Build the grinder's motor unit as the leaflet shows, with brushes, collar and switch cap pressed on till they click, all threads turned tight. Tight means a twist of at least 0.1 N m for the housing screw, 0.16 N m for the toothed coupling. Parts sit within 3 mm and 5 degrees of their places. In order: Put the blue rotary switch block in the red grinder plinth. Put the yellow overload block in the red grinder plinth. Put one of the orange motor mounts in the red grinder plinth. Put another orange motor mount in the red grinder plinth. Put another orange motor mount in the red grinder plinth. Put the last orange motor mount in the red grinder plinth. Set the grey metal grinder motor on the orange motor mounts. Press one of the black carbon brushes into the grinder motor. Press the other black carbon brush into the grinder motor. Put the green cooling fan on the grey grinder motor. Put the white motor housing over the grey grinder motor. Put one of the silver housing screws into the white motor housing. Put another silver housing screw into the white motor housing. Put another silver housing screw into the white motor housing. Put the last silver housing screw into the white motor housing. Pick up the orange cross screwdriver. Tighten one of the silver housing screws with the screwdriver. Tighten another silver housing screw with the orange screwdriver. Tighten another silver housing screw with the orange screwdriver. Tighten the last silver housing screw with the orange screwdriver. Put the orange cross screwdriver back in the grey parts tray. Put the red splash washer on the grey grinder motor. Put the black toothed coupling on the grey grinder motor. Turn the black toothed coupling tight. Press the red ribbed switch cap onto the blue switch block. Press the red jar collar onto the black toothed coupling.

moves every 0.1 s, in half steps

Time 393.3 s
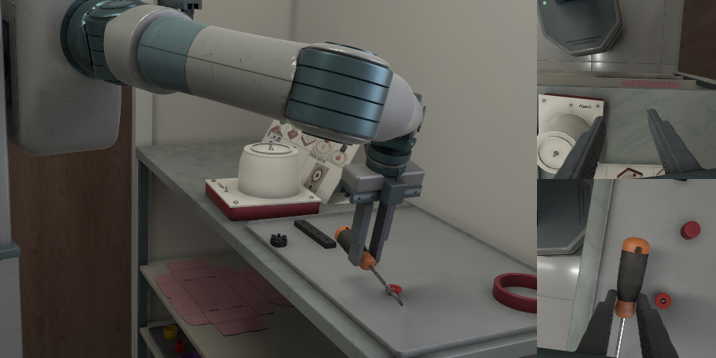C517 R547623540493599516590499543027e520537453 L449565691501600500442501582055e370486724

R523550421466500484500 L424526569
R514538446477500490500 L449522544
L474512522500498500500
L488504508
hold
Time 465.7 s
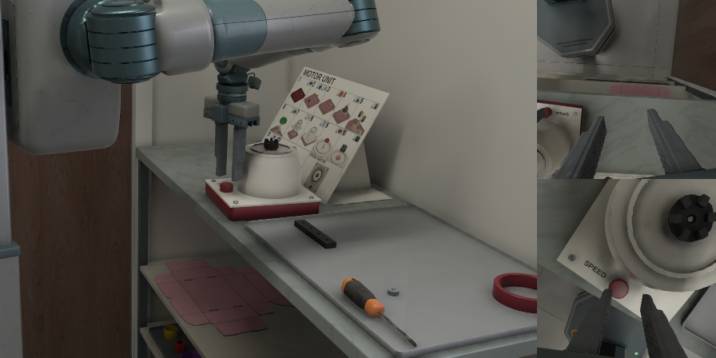C517 R485621651500600501574501433038e536525592 L439569701501600500440501580055e358496727

R582470405
R598476398
R608482398498502500500
R612488401
R615492403e543490366
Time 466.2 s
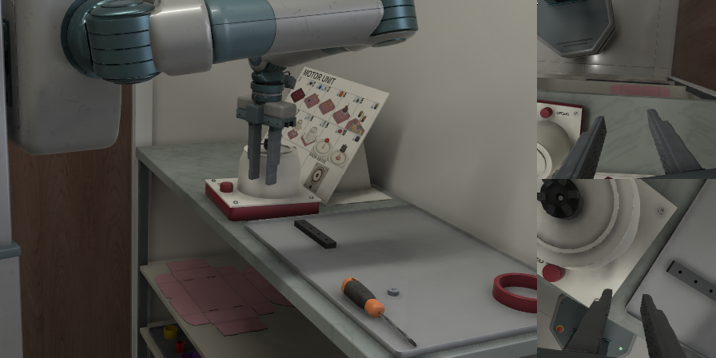C517 R505617632500600501574501432038e548521568 L439569700501600500440501580055e358496727

R615494403498500500540e535490366
R617496404500500500540
R619496404500500500540
R619498406500500500540
R621500406498500498540e508504377
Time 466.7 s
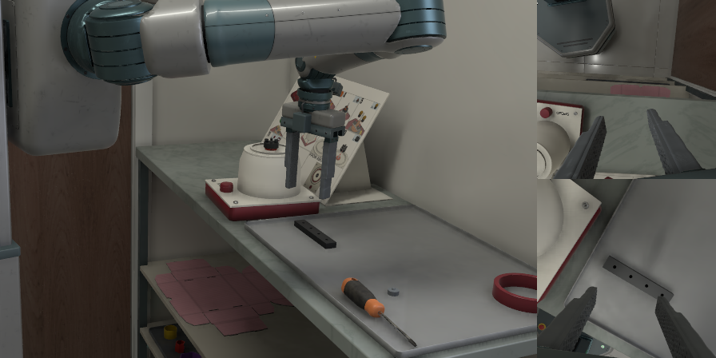C517 R528617614500600501574501432078e554521540 L439569700501600500440501580055e358496727

R621502408498500498540e502506387
R621502408498500498538e497506392
R620502410e494512399
R621504408e491510407
R622504411
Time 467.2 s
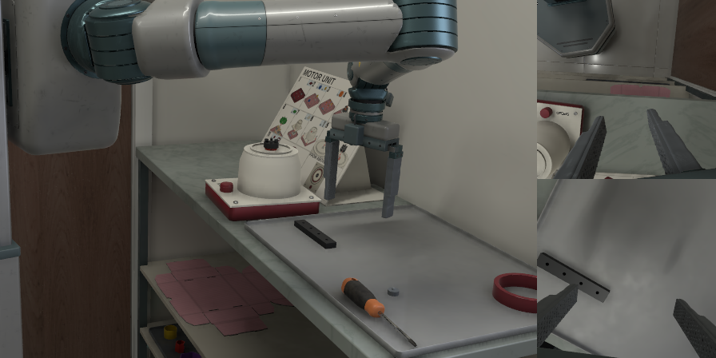C517 R552617597500600500574500432128e553522518 L439569700501600500440501580055e358496727

R622506411
R622506411
R622508411
R622508411e490512455
R622508413
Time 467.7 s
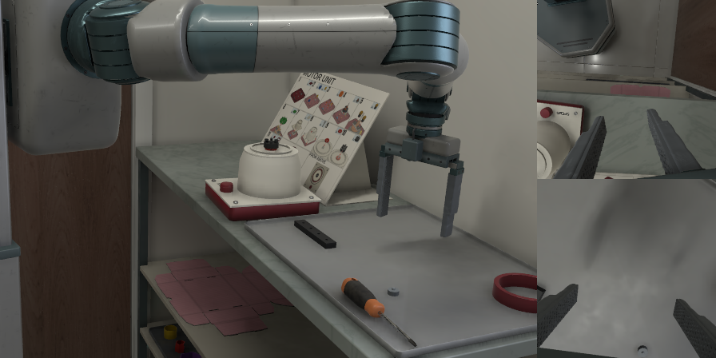C517 R576619579500600500574500432128e551525503 L439569700501600500440501580055e358496727

R622508413
R622510413
R622512413
R622514413
R621516414
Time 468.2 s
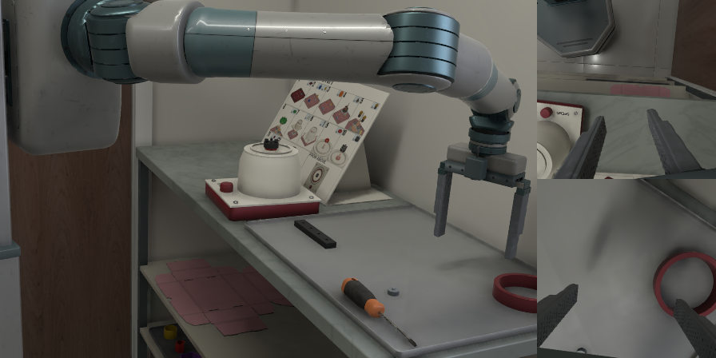C517 R601622562500600500574501432128e549529498 L439569700501600500440501580055e358496727

R619518416
R607522426498502498500e513526539
R588526439e512522543
R558520460e510518534
hold
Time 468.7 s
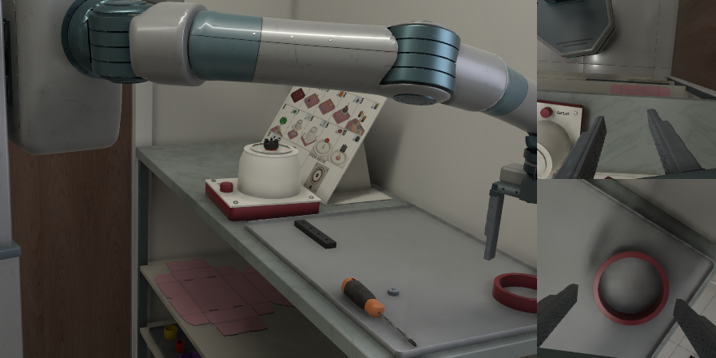C517 R619626550500600500573500432128e551533503 L439569700501600500440501580055e358496727

R510502492
hold
hold
hold
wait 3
R495496503
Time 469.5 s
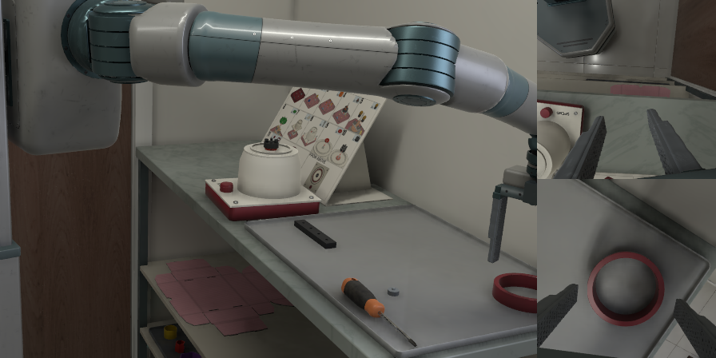C517 R620627549500600500573500432128e551534504 L439569700501600500440501580055e358496727

hold
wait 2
R498498500
hold
hold
R500514500
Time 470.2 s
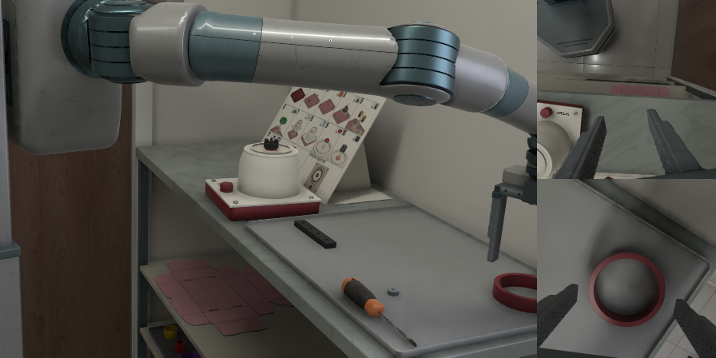C517 R620627550500600500573500432128e551534504 L439569700501600500440501580055e358496727

R502530502
R502542502500500502500
R502548500
R498546500
R498542500
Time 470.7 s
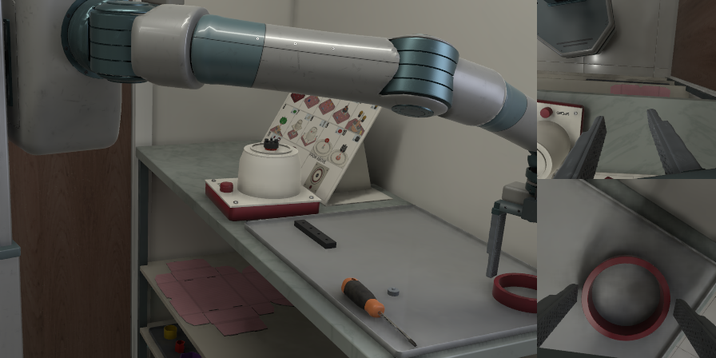C517 R620635550499600500573500432128e552538507 L439569700501600500440501580055e358496727

R496528499
hold
hold
R498500500500500498476
R498498500
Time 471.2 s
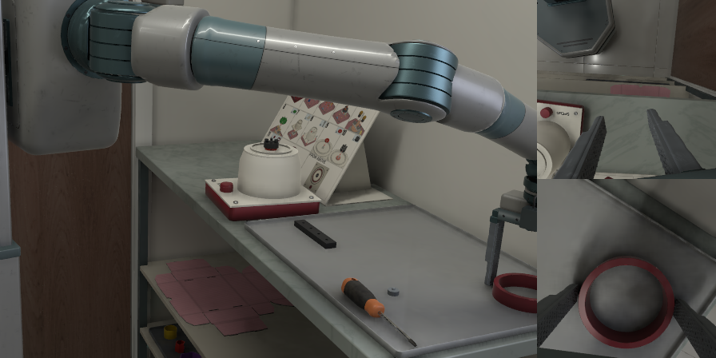C517 R620638550500600500573500432115e552540508 L439569700501600500440501580055e358496727

hold
hold
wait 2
R493478503
R486458512
R463438534500496500500
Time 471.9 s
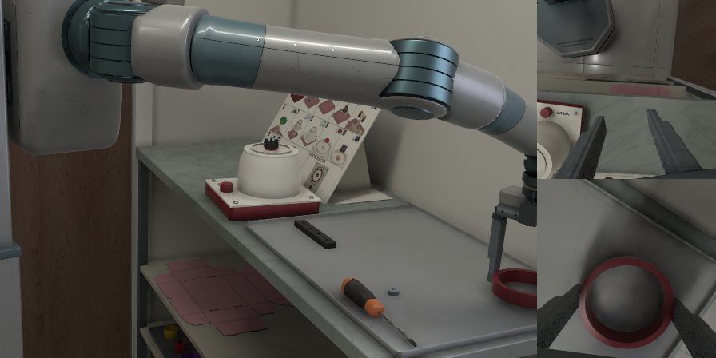C517 R619635551500600500573500432114e552539507 L439569700501600500440501580055e358496727

R441430558500494500500
R418430581500492502500
R406432593500492502500e498456500
R399438597502490502500e501458508
R396442601502490500500e503456519
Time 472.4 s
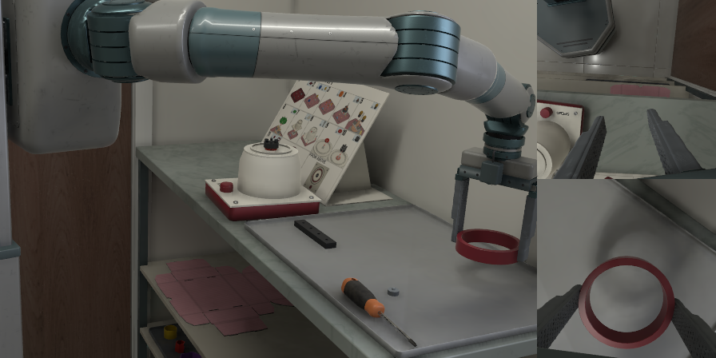C517 R604622567500600500577500436114e551530504 L439569700501600500440501580055e358495727

R394446601502490502500
R392448602500490502500
R391450604500490502500
R391452606500490500500
R393456604500490500500
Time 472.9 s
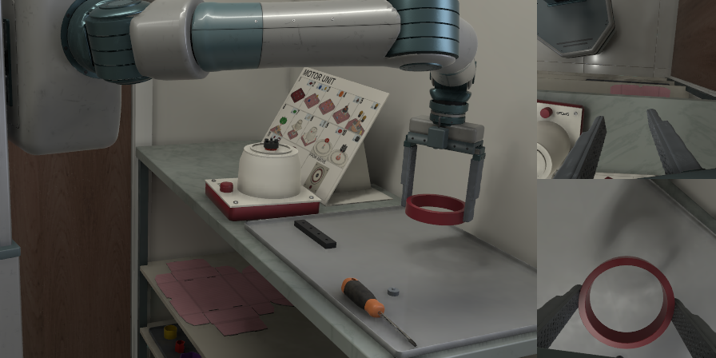C517 R583613588501600500581499441114e552523510 L439569700501600500440501580055e358496727

R393456604502490500500e507470570
R391460604502490502500e506466580
R391460604502490502500e504468588
R391460604500490502500
R391462604500490500500
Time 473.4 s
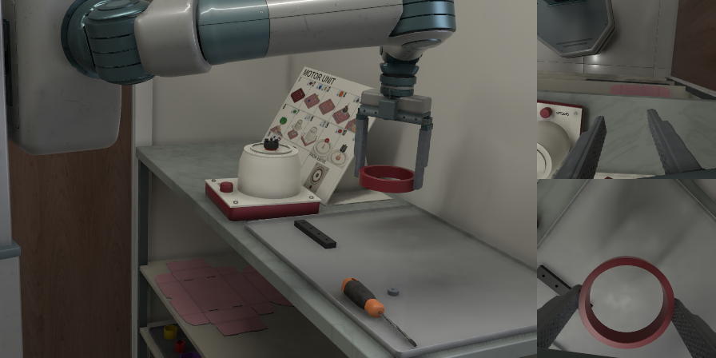C517 R563605609500600500585500447114e553517525 L439569700501600500440501580055e358496727

R391464606500490500500
R391466606502490500500
R391466606502490500500e485474613
R391468606502490500500
R391470604500490500500
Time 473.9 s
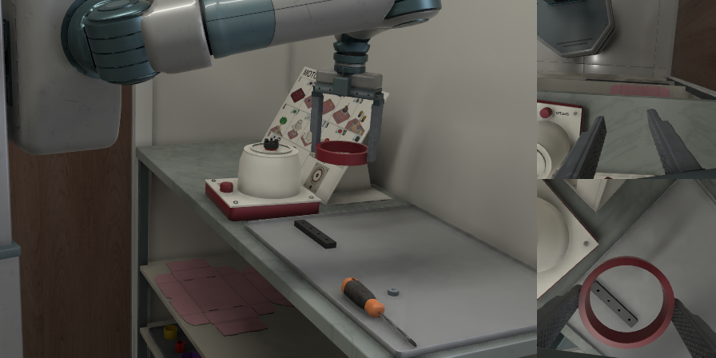C517 R542599630500600500588500453114e552511546 L439569700501600500440501580055e358496727

R389472606500490502500
R389474606500490502500
R389478606502490500500
R391482606502492500500e451490623
R391488604502492500500e445492622
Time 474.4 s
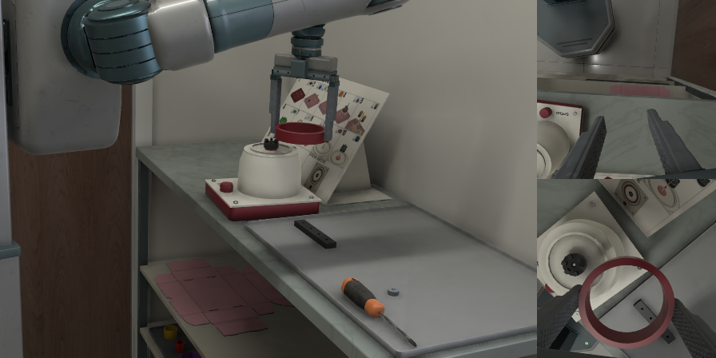C517 R520595652500600500591500458114e545509570 L439569700501600500440501580055e358496727

R401498594502492500500
R414510580502492500500
R441530554
R468542531
R486538512
